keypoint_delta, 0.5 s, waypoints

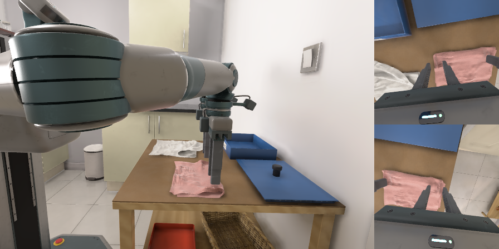R 81 227 488, 0 100 1, 1 1 -100, 40. L 81 227 680, 0 100 0, 1 0 -100, 40. Base. Camera 278, 1 18 98, 100 -4 0

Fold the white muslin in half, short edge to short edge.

R441475669484500500519499496 L437475681500500497500500506 B500500500
